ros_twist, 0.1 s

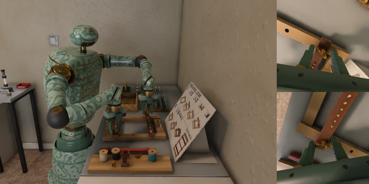R 421 -241 59, 0 0 -100, 52 85 0, 41. L 531 29 59, 0 0 -100, 84 54 0, 41. Base. Camera 797 -1134 602, -26 91 -32, 96 27 1

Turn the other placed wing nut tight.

right_twist: {linear: {x: -0.001, y: 0.003, z: -0.007}, angular: {x: 0.01, y: 0.00, z: -1.36}}
right_gripper: {position: 0.001}
left_twist: {linear: {x: 0.000, y: 0.000, z: 0.000}, angular: {x: -0.02, y: -0.03, z: -1.35}}
left_gripper: {position: 0.001}
cmd_vel: {linear: {x: 0.000, y: 0.000}, angular: {z: 0.00}}
